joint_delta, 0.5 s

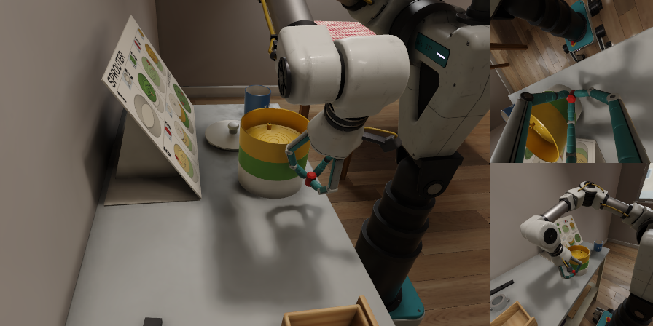R joints 121 -14 -106 90 -60 97 -125, 313 124 936, -4 -45 -89, 76 57 -32, 13, tips 0 -12 198, 12 6 198, -13 7 199. Torso joints 267. Camera 504 636 1336, -9 -81 -58, -100 7 6

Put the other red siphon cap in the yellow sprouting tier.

R601652554586530536410487t500515495i480489492m521487491
